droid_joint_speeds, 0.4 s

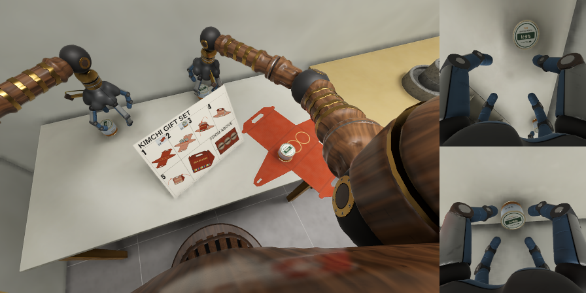R joints 33 64 -80 71 59 -77 -9, 869 -183 891, 22 10 -97, 68 70 23, 94, tips 0 -57 179, 57 0 179, 0 57 179, -57 0 179. L joints 42 78 -96 86 79 -83 -94, 753 239 934, 0 0 -100, 76 65 -1, 119, tips 0 69 179, 70 0 179, 0 -69 178, -69 0 179. Torso joints 394. Base. Camera 102 -20 1621, 47 -15 -87, -31 -95 0

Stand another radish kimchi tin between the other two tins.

[0.00, 0.00, 0.00, 0.00, 0.00, 0.00, 0.00, 0.52, 0.000, 0.000, 0.000, 0.000, 0.000, 0.000, 0.000, 0.000, 0.000, 0.000, 0.000, 0.000, 0.02, -0.07, -0.04, -0.43, -0.01, 0.13, -0.22, 0.39, 0.000, 0.000, 0.000, 0.000, 0.000, 0.000, 0.000, 0.000, 0.000, 0.000, 0.000, 0.000, 0.000, 0.000, 0.000, 0.000]
